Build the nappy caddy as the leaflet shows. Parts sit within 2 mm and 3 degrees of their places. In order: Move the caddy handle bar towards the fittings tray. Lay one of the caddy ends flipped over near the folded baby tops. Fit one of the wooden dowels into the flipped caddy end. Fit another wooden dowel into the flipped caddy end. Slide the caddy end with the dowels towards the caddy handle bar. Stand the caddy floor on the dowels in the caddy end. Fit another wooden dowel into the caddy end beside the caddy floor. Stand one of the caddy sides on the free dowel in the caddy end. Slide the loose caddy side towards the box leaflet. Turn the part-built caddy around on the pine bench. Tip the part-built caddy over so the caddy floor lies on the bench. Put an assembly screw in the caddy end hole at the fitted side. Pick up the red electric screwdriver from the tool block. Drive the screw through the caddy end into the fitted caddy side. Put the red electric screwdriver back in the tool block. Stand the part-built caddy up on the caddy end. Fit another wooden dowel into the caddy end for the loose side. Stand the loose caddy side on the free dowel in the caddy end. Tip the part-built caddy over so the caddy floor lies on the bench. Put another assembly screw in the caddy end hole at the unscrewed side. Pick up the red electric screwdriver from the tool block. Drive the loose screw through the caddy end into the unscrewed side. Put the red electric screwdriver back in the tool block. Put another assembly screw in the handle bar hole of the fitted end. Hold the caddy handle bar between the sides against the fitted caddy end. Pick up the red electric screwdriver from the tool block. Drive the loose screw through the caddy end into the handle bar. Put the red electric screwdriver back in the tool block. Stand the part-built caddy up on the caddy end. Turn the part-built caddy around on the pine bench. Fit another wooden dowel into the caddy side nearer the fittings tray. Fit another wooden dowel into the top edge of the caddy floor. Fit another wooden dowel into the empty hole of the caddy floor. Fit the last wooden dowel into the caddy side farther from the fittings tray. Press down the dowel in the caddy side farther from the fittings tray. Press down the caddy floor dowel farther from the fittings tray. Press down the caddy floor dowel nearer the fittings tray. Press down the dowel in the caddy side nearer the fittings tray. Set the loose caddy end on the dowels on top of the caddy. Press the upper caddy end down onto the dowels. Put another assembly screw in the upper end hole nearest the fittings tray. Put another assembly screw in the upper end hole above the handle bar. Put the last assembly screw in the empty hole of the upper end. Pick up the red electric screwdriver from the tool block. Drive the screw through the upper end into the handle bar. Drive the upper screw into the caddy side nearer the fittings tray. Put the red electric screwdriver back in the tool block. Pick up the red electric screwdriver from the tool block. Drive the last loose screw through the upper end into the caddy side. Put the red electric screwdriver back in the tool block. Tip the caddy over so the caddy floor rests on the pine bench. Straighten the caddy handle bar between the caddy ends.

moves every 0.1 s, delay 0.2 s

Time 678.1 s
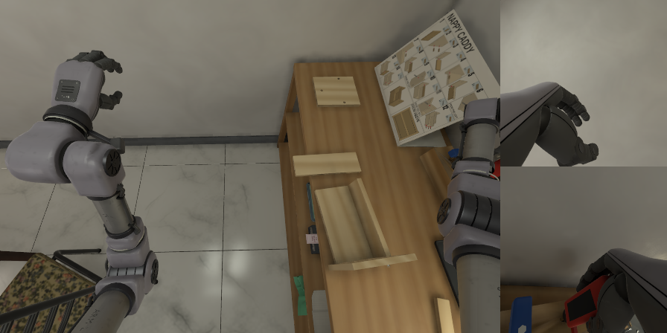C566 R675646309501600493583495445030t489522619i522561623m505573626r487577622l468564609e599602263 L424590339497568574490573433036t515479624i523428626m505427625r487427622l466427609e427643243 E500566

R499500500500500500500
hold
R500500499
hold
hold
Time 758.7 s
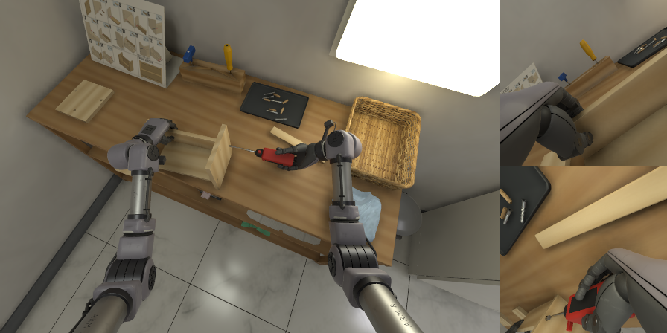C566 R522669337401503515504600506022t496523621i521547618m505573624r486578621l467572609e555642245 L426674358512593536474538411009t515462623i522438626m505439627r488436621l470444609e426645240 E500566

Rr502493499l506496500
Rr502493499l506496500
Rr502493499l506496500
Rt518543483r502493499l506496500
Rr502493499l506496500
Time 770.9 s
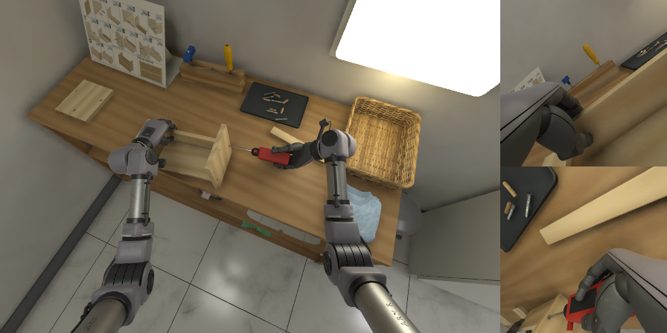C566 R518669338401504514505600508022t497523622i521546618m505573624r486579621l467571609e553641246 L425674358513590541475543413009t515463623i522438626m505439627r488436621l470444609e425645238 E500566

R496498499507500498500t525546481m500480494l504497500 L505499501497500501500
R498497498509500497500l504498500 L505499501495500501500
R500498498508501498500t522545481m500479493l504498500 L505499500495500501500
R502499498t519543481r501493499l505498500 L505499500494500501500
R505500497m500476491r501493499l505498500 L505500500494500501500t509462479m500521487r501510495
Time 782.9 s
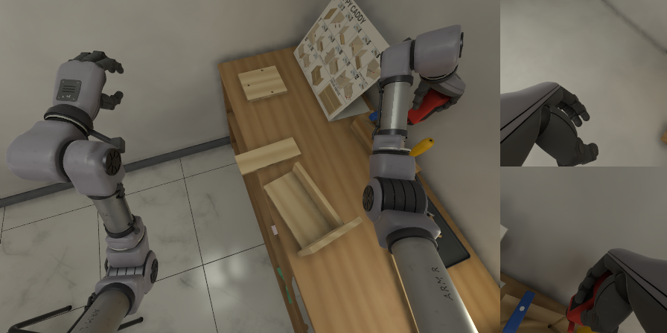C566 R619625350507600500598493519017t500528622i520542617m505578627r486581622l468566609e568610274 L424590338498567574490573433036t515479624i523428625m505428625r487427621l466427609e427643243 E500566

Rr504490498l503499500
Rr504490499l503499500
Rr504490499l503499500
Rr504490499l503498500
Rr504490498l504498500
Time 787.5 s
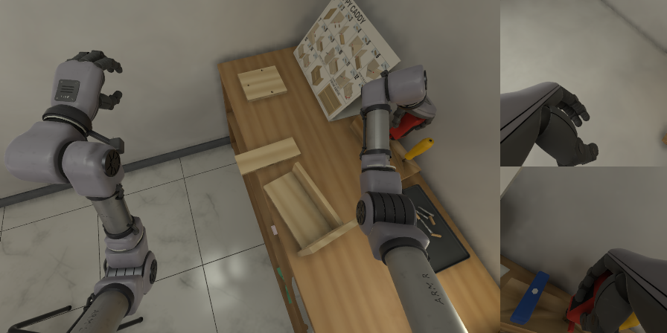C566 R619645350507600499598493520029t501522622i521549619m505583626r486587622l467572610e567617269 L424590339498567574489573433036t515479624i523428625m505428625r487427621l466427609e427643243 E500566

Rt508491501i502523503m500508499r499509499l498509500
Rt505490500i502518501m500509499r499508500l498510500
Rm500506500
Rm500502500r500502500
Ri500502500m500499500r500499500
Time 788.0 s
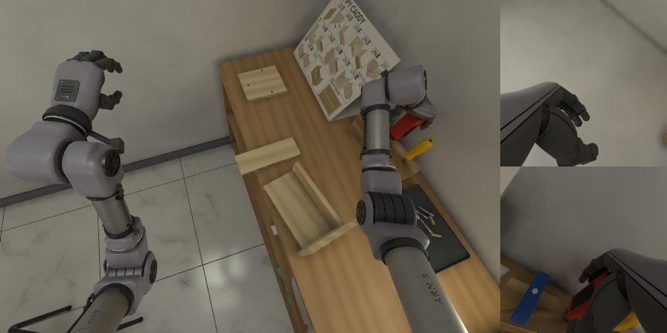C566 R619645350507600499598493520069t514507624i524586626m505596625r484603622l463588609e567617269 L424590339498567574489573433036t515479624i523428625m505428625r487427621l466427609e427643243 E500566

Ri500501500m500497500r500498500
Ri500501500m500497500r500497500
Rm500497500r500497500
Rm500497500r500497500
Rm500497500r500497500
Rm500497500r500497500
R500493500m500497500r500497500
R500478500r500497500
R500463500501500500500m500499500r500497500 L500500500
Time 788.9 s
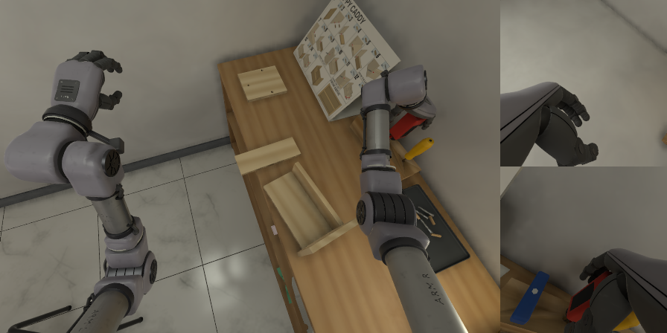C566 R619645350507600499598493520069t514505624i524588626m505590625r485597622l463589609e568617269 L424590339498567574489573433036t515479624i523428625m505428625r487427621l466427609e427643243 E500566

R500455500r500497500
R500458500r500497500
R500466500r500497500
R500479500r500497500
R500490500r500497500
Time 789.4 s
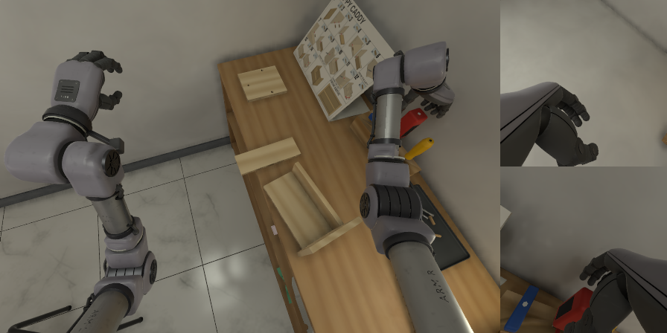C566 R619627350507600500598493520068t514505624i524588626m505588625r485592621l463589609e568611273 L424590339498567574489573433036t515479624i523428625m505428625r487427621l466427609e426643243 E500566

hold
Rr500498500
hold
R501496498501499499500
R502488493502498498500
R504479488503496496500
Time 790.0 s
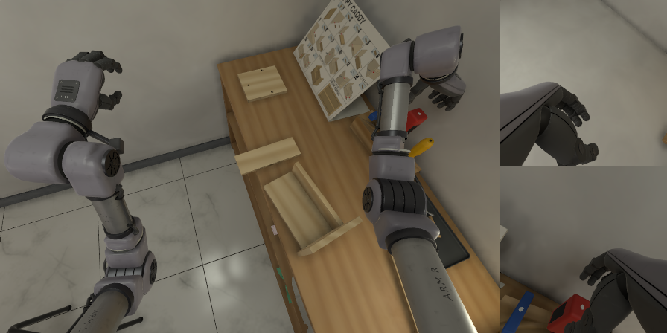C566 R619623350507600500598493520068t514505624i524588626m505588625r485589621l463589609e568610274 L424590339498567574489573433036t515479624i523428625m505428625r487427621l466427609e426643243 E500566

R505471483505495495500
R505466480507493494500
R504463479508492493500
R502462479508492492500
R501460479509491491500
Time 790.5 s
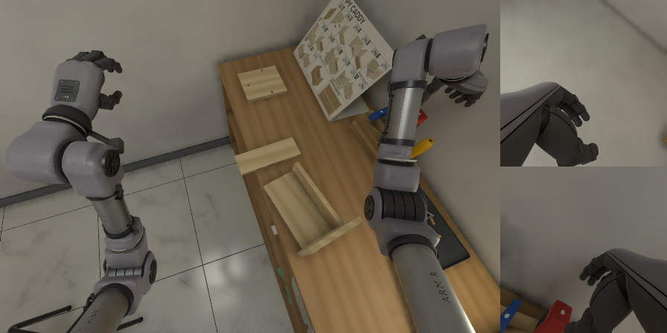C566 R621609343515598510594482528068t514505624i524588626m505588625r485588621l463589609e572616269 L424590339498567574489573433036t515479624i523428625m505428625r487427621l466427609e426643243 E500566

R499460478510490490500
R498458477511489489500
R496457476511488489500
R494455476512487488500
R491455476514486487500
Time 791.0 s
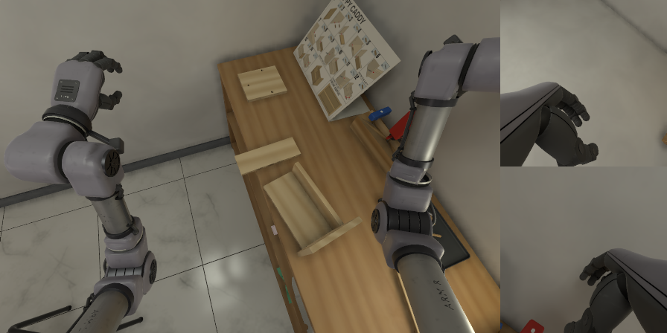C566 R621588333529591531583460539068t514505624i524588626m505588625r485588621l463589609e578621263 L424590339498567574489573433036t515479624i523428625m505428625r487427621l466427609e426643243 E500566

R487455476516485485500
R483457477517484484500
R478461480517483484500
R474465482517482483500
R469470486518482483500
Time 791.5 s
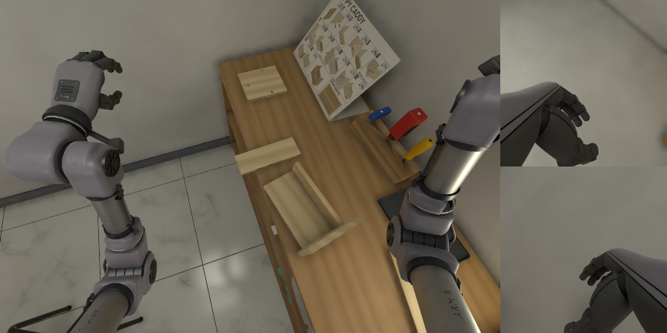C566 R614564322538569561557430543068t514505624i524588626m505588625r485588621l463589609e588625254 L424590339498567574489573433036t515479624i523428625m505428625r487427621l466427609e426643243 E500566

R466477490518482484500
R462483495517482485500
R460488498516483485500
R457493501516483485500
R457498503515484486500
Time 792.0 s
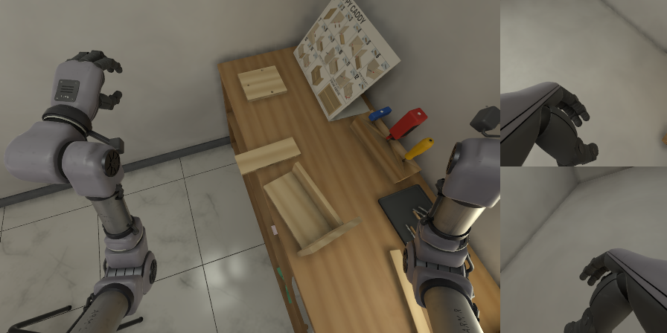C566 R597550317531536588521407531068t514505624i524588626m505588625r485588621l463589609e591632241 L424590338498567574489573433036t515479624i523428625m505428625r487427621l466427609e426643243 E500566

R457502506514485487500
R461505507513487488500
R467507508510490491500
R475508508507492494500
R482506507505494496500
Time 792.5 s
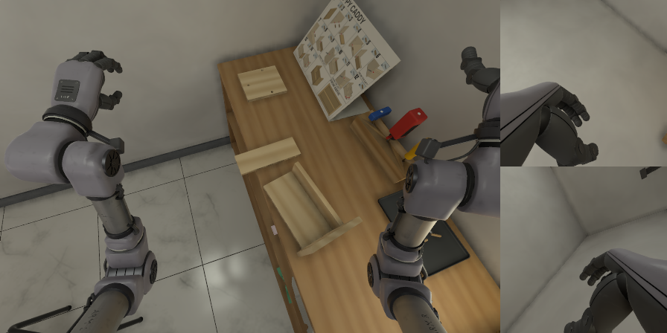C566 R576548319514508599491401509068t514505624i524588626m505588625r485588621l463589609e571643237 L424590339498567574489573433036t515479624i523428625m505428625r487427621l466427609e427643243 E500566

R489505505
hold
hold
hold
R500500500
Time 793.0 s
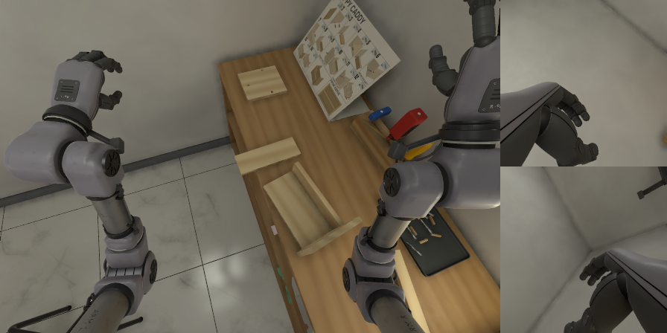C566 R569550322507501600486401502068t514505624i524588626m505588625r486588621l463589609e564645237 L424590339498567574489573433036t515479624i523428625m505428625r487427621l466427609e427643243 E500566

B499501497
R500500500501500500500 B496502491
R500500500 B492504483
B489506475
B486508466
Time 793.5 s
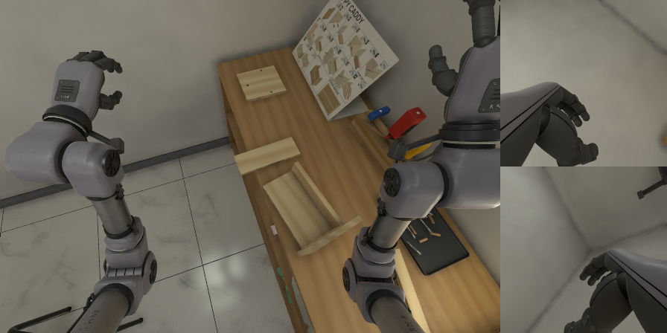C566 R569550322507501600486401502068t514505624i524588626m505588625r486588621l463589609e564645235 L424590339498567574489573433036t515479624i523428625m505428625r487427621l466427609e427643243 E500566

B483509459
B480511453
B478513447
B475515440
B474515435
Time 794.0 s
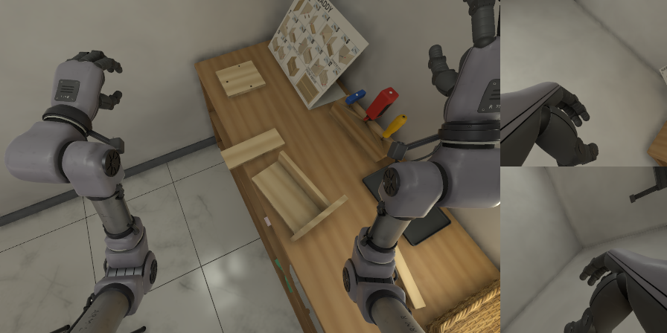C566 R569550322507501600486401502068t514505624i524588626m505588625r486588621l463589609e564645234 L424590339498567574490573433036t515479624i523428625m505428625r487427621l466427609e427643243 E500566

B472517430
B469518425
B467520420
B466521417
B466521416
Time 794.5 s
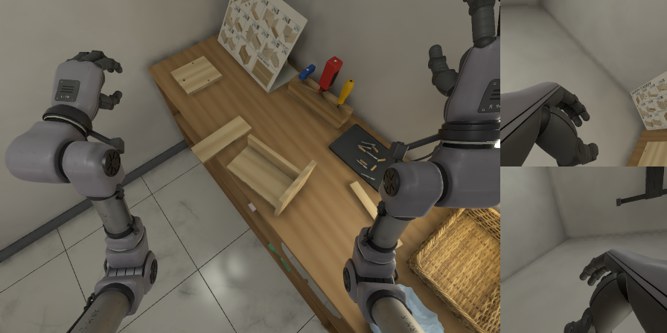C566 R569550322507501600486401502068t514505624i524588626m505588625r486588621l463589609e565645232 L424590339497567574489573433036t515479624i523428625m505428625r487427621l466427609e427643243 E500566

B465521414
B464523410
B464523411
B463523410
B464522411
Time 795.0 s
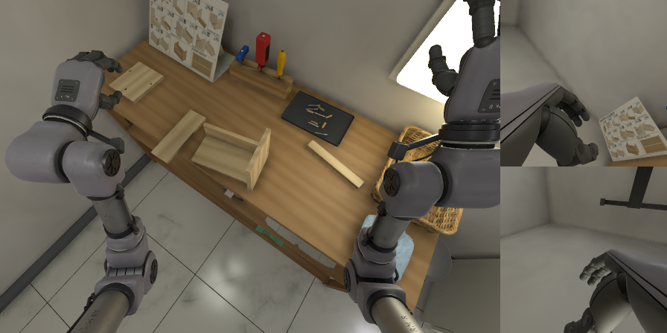C566 R569550322507501600486401502068t514505624i524588626m505588625r485588621l463589609e565645232 L424590339497568574490573433036t515479624i523428625m505428625r487427621l466427609e427643244 E500566

B464522412
B465521415
B467520419
B468520421
B469519424
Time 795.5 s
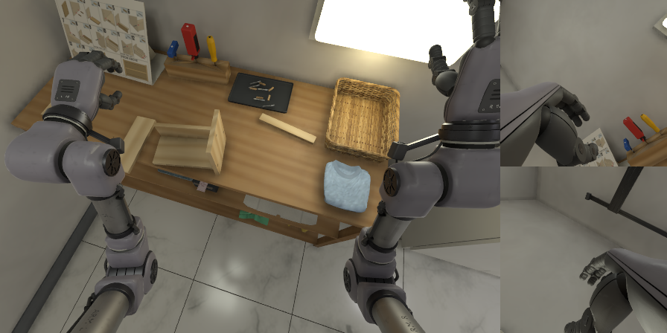C566 R569550322507501600486401502068t514505624i524588626m505588625r486588621l463589609e565645233 L424590338497568574490573433036t515479624i523428625m505428625r487427621l466427609e427643244 E500566

B471517431
B474515436
B476514440
B478513447
B481511454
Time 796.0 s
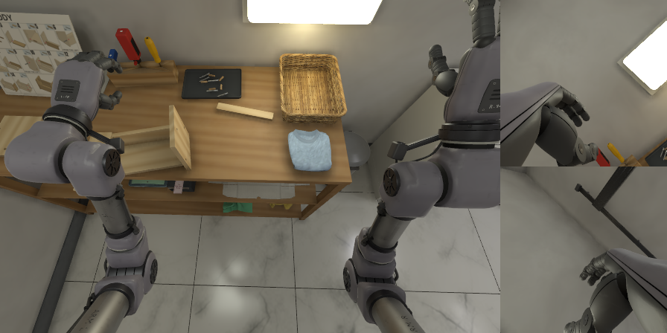C566 R569550322507501600486401502068t514505624i524588626m505588625r486588621l463589609e565645234 L424590339497568574490573433036t515479624i523428625m505428625r487427621l466427609e427643244 E500566

B483510460
B487507467
B489506474
B493504483
B496502491
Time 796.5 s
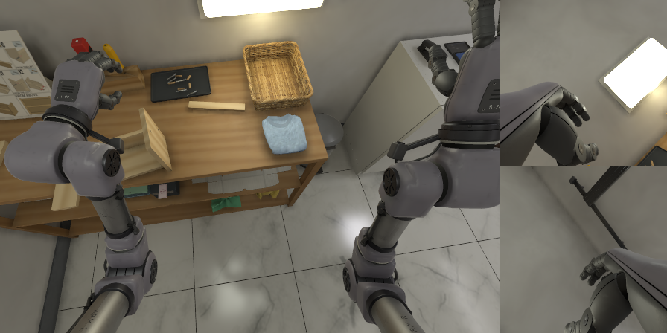C566 R569550322507501600486401502068t514505624i524588626m505588625r486588621l463589609e564645235 L424590338498568574489573433036t515479624i523428625m505428625r487427621l466427609e427643243 E500566

hold
hold
hold
hold
hold
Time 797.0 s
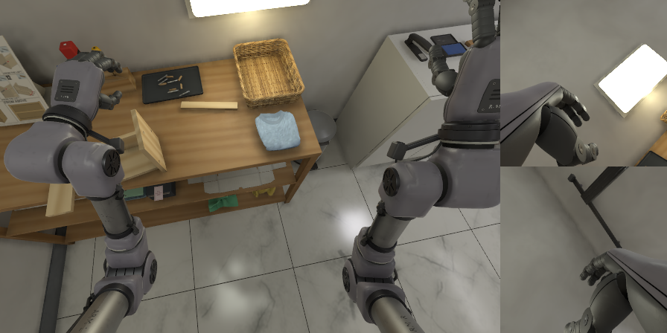C566 R569550322507501600486401502068t514505624i524588626m505588625r486588621l463589609e564645236 L424590339498567574489573433036t515479624i523428625m505428625r487427621l466427609e426643243 E500566

hold
L489509509497499497500
L478520518494498494500
L465530523491498491500
L458536523490497489500
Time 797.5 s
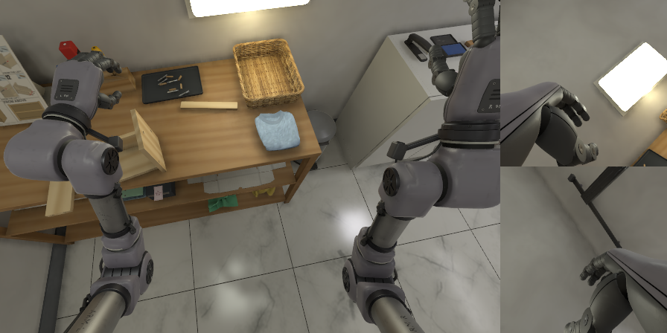C566 R569550322507501600486401502068t514505624i524588626m505588625r486588621l463589609e564645236 L420594342499570571493571430036t515479624i523428625m505428625r487427621l466427609e420642243 E500566

L454540521489497488500
L454540518489497488500
L452541514488496487500
L453540510488496487500
L453541506488496487500
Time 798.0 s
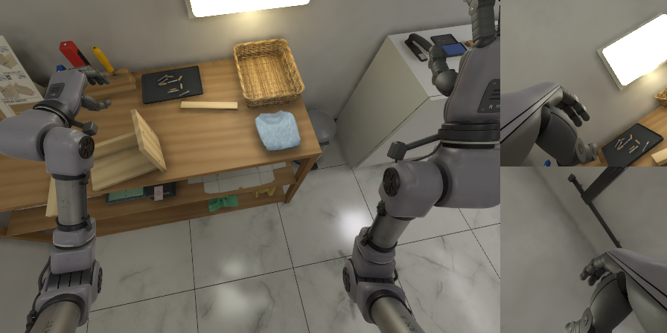C566 R569550322507501600486401502068t514505624i524588626m505588625r486588621l463589609e564645236 L398614352512582556510555417036t515479624i523428625m505428625r487427621l466427609e395634237 E500566

L451543502488496487500
L452542497488497488500
L452542493488497488500
L453541489488496488500
L454540486488496488500
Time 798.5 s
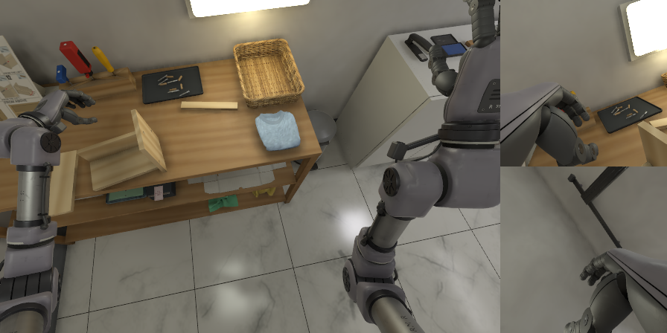C566 R569550322507501600486401502068t514505624i524588626m505588625r485588621l463589609e564645236 L374636352529588538525531408036t515479624i523428625m505428625r487427621l466427609e382625234 E500566

L456538483489497489500
L460535482490497490500
L465531481491497492500
L472526482492498493500
L480518485494499495500
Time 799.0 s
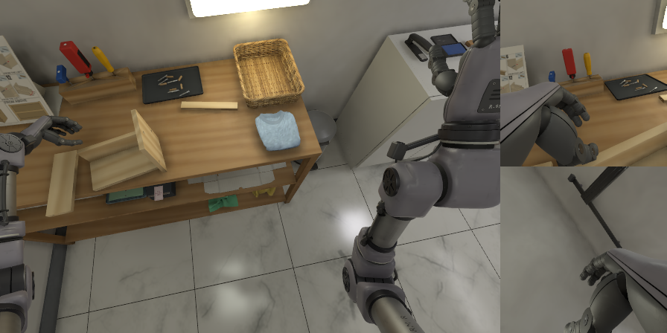C566 R569550322507501600486401502068t514505624i524588626m505588625r486588621l463589609e564645236 L353655343544587523534508406036t515479624i523428625m505428625r487427621l466427609e377617236 E500566

L486512489496499497500
L492507494498499499500
L497503497
hold
hold
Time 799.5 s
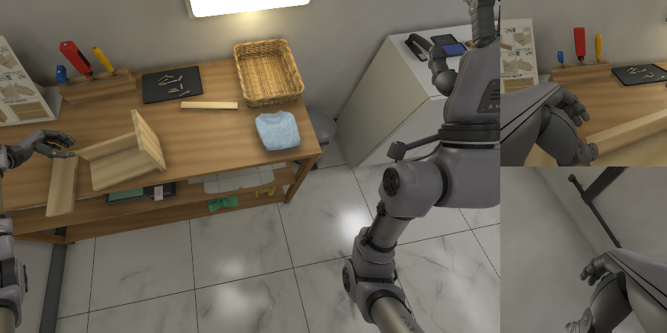C566 R569550322507501600486401502068t514505624i524588626m505588625r486588621l463589609e564645236 L347661338549585519536500407036t515479624i523428625m505428625r487427621l466427609e376615238 E500566

L505509502
L510518504
L515525505
L515524506
L512521504
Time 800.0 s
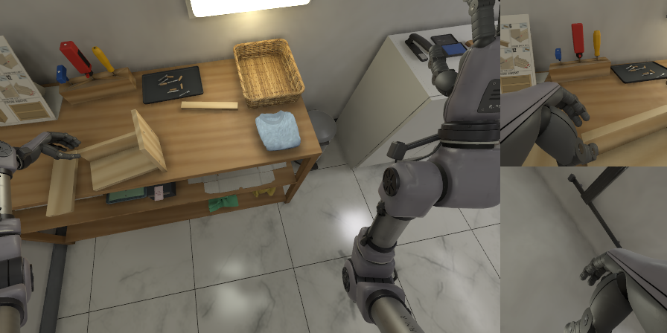C566 R569550322507501600486401502068t514505624i524588626m505588625r486588621l463589609e564645236 L350667339549585519536500407036t515479624i523428625m505428625r487427621l466427609e379618239 E500566

L509515503
L505509502
hold
hold
hold
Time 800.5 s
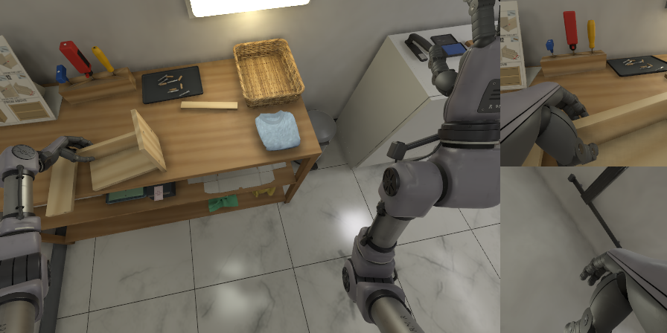C566 R569550322507501600486401502068t514505624i524588626m505588625r486588621l463589609e564645236 L354674341549585519536500407036t515479624i523428625m505428625r487427621l466427609e382620241 E500566

Lt500499500i500502500m500502500r500501500l500502500
Lt500496500i500505500m500505500r500504500l501505500
hold
Lt500496500i500505500m500505500r500504500l501505500
Lt500497500i500505500m500505500r500504500l501505500
Lt500497500i500505500m500505500r500504500l501505500
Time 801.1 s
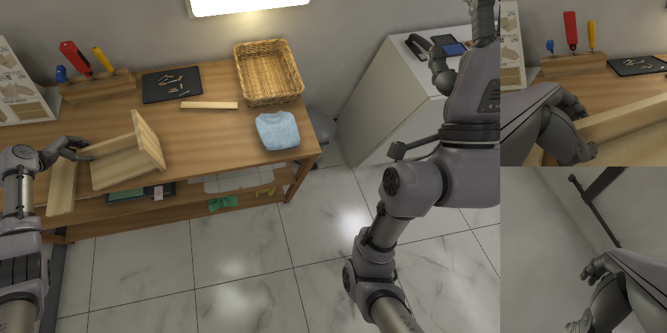C566 R569550322507501600486401502068t514505624i524588626m505588625r485588621l463589609e564645236 L354674341548585519536500407028t515475624i522432625m505432625r487431621l467431609e382620241 E500566

Lt500497500i500505500m500505500r500504500l501505500
Lt500497500i500505500m500505500r500504500l501505500
Lt500497500i500505500m500505500r500504500l501505500
Lt500496500i500505500m500505500r500504500l501505500
Lm500500499r500504500l501505500
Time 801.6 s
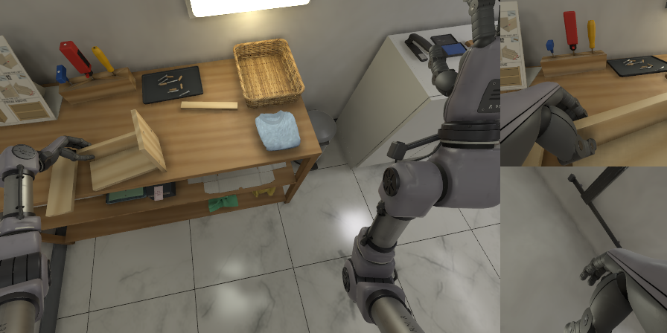C566 R569550322507501600486401502068t514505624i524588626m505588625r486588621l463589609e564645236 L354673341548586519536500407017t515471624i522439625m505439626r488437621l469439609e382620241 E500566

Lt500496500i500500499r500504500l501505500
Lt501492498i500506498m500504498r501506500l501505500
Lt503474490i499516494m500510497r501507500
Lt505460478i498525488m500514494r500506498
Lt506456474i498526487m500514494r501508497
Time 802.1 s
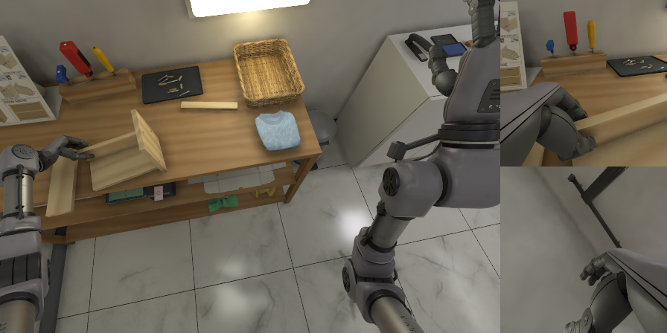C566 R569550322507501600486401502068t514505624i524588626m505588625r485588621l463589609e564645236 L354673341548586519536500407012t515468624i521442625m505441625r488442622l471446610e382620241 E500566

Lt507456474i498526487m500515494r501509496
Lm500515493r501508497l500501500
hold
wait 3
L504491501498500504500
L508481503496500509500
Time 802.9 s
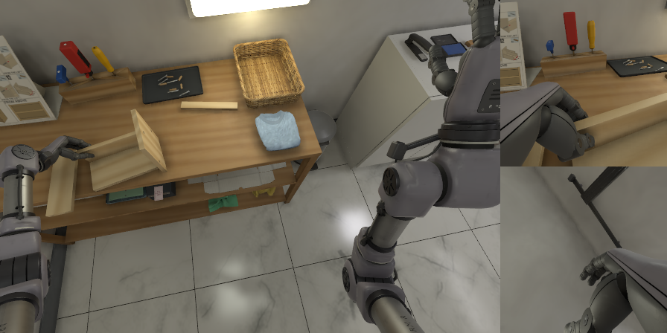C566 R569550322507501600486401502068t514505624i524588626m505588625r486588621l463589609e564645236 L354673341548586519536500407009t515466624i521443625m505443625r488443622l471448609e382620241 E500566

L512471506494500513500
L515466508493501516500
L518463511493502517500
L520464513493502518500
L523466514493502518500
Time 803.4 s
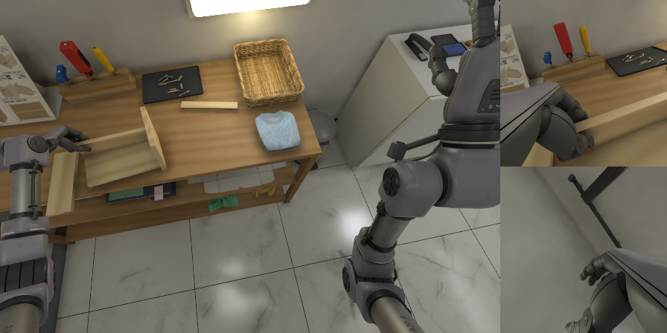C566 R569550322507501600486401502068t514505624i524588626m505588625r486588621l463589609e564645237 L359660343527596510534500406009t514466624i521443625m505443626r488443622l471448609e385624240 E500566

L525467514493503518500
L527470514493503517500
L529471515493503518500
L531474515494503518500
L533476514494503518500
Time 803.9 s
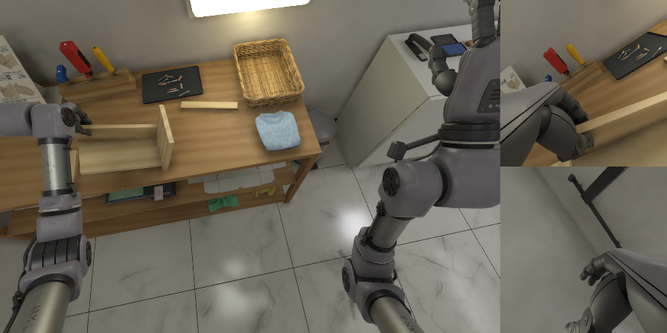C566 R569550322508501600486401502068t514505624i524588626m505588625r486588621l463589609e564645237 L370645349496600499530500405009t514466624i521443625m505443625r488443622l471448609e401626254 E500566

L535479514494503518500
L537481514494503519500
L539484514494503519500
L539487513494502518500
L540490512494502518500
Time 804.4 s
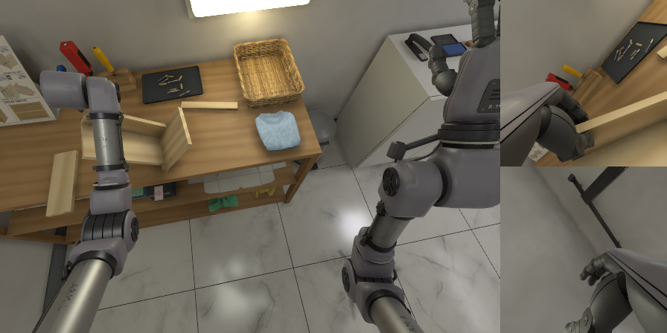C566 R569550322508501600486401502068t514505624i524588626m505588625r485588621l463589609e564645236 L386634355464593491526501403008t515466624i521443626m505443626r488443622l471448609e425625266 E500566

L541493511494503519500
L542496511494503519500t508457475m500516492r501508496
L543499510495503519500
L542502509495503518500
L541504507495503518500t507458475i498529485m500516491r500507497
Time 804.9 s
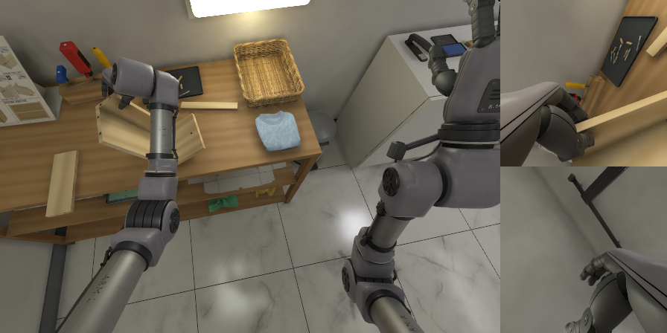C566 R569550322508501600486401502068t514505624i524588626m505588625r485588621l463589609e564645236 L406630360435575485522500403008t516465623i521442626m505443626r488444621l471448609e447622270 E500566

L538506506496503517500
L533508504497503514500
L526508503498502511500
L518507501498501508500
L509504500
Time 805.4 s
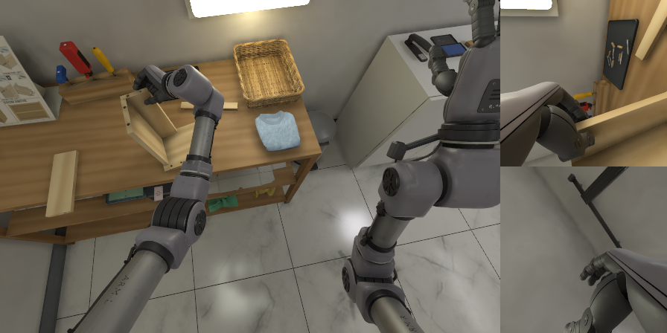C566 R569550322507501600486401502068t514505624i524588626m505588625r486588621l463589609e564645236 L423630363417554485518500402008t516465623i521441626m505443626r488444621l471448609e460619269 E500566

hold
L499502499
L499502499500500500500
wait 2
Lt504467485i498522490m500513493r500505498
Lt501488496i499508497m500505498r500502499
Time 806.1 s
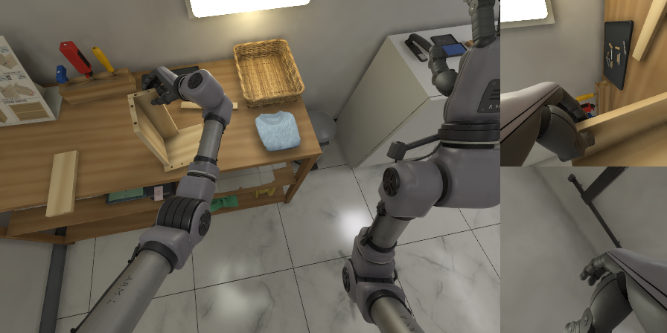C566 R569550322507501600486401502068t514505624i524588626m505588625r485588621l463589609e564645236 L425631363415550485518500402009t516465623i521441626m505443626r488444621l471448609e461619269 E500566

Lt500501500i500499500m500499500r500499500
Ll500499500
Lt500501500l500498500
Li500500499m500500499r500500499
Lt500503499i500498499m500498499r500498499l499496500
Lt500506500i501494499m500494499r499493499l499495500
Lt500509501i501491499m500490499r499492500l498491500
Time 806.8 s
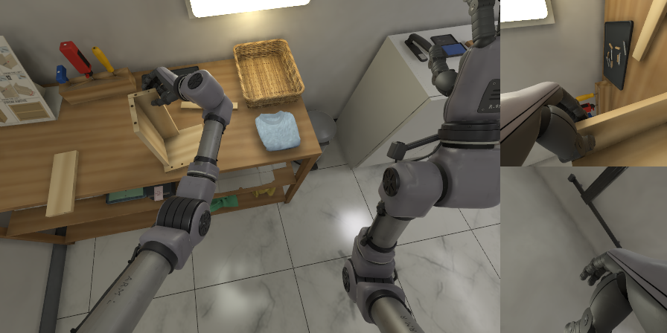C566 R569550322507501600486401502068t514505624i524588626m505588625r486588621l463589609e564645236 L425631363415550485518500402014t516468623i522438626m505439626r488441621l471446609e461619269 E500566

Lt499510501i501489499m500487499r499490500l497487500
Li501492499m500489499r499488500
Li500497500m500496500r499494500l498491500
Lt500501500i500501500m500502500r500498500l499493500
hold
